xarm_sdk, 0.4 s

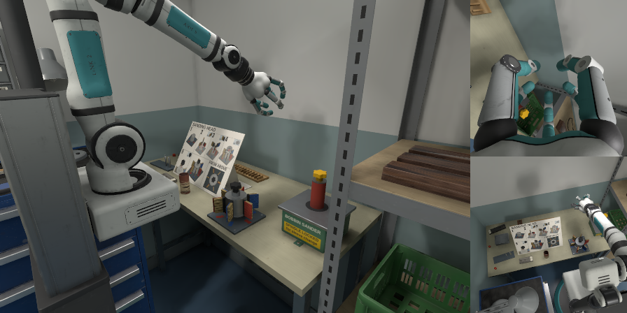R 604 -43 411, 80 -7 -59, 14 -94 31, 55, tips 0 -36 147, 34 -11 146, 21 29 146, -21 28 146, -34 -11 147. Base. Camera -109 -644 526, 62 71 -33, 75 -66 -2
arm.set_servo_cartesian([604.0, -43.3, 410.8, 152.4, -48.3, 29.9])
arm.set_gripper_position(298)
arm.move_thumb(0.0, -35.7, 146.5)
arm.move_index(33.8, -11.4, 146.4)
arm.move_middle(20.7, 29.5, 146.3)
arm.move_ring(-21.1, 28.5, 146.4)
arm.move_little(-34.0, -11.1, 146.9)
base.move(0.0, 0.0, 0.0)

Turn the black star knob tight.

arm.set_servo_cartesian([604.8, -43.0, 412.3, 152.2, -48.9, 30.0])
arm.set_gripper_position(302)
arm.move_thumb(0.0, -35.8, 146.5)
arm.move_index(33.9, -11.6, 146.4)
arm.move_middle(20.8, 29.5, 146.2)
arm.move_ring(-21.5, 29.1, 146.3)
arm.move_little(-34.0, -11.3, 146.8)
base.move(0.1, 0.0, 0.0)
